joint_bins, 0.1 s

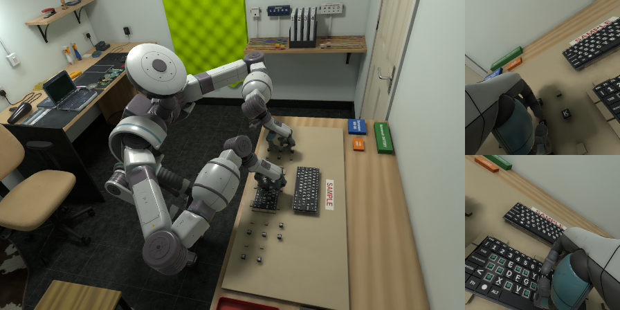R joints 106 58 -61 134 53 -96 72, 646 -198 23, 0 0 -100, 99 -11 0, 0, tips 24 43 133, 27 72 136, 9 55 79. L joints 130 42 -89 128 57 -91 90, 661 54 24, -1 -1 -100, -100 -7 1, 5, tips 24 -40 133, 26 -77 135, 9 -54 93. Torso joints 268. Camera 780 -1047 964, -24 72 -65, 97 21 -11

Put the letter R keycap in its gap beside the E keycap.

128 128 128 128 128 128 128 0 128 128 128 128 128 128 128 128 128 128 128 128 128 128 128 128 11 128 128 128 128 128 128 128 128 128 128
